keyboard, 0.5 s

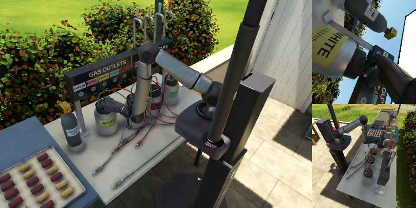R -241 765 984, -36 7 93, -93 -14 -35, 10, tips 13 34 125, 26 59 126, 5 58 125, -10 43 56, -22 41 51. Base. Camera 993, 3 62 78, 100 -5 0

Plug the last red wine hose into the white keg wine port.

> f2 z15 thumb -3 -36 12 index 4 24 6 middle 2 22 7 ring 0 -4 9 little 1 -2 6
